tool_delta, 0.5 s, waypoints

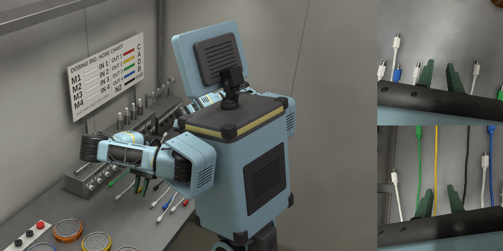R 36 1148 1806, 9 86 50, 97 2 -22, 30. L -159 1147 1345, -18 86 -47, -89 6 46, 27. Base. Camera 1218, 2 51 86, 100 -4 0

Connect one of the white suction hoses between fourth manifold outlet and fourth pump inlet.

R543375547518500479500 L498603512493500497500 B500500500
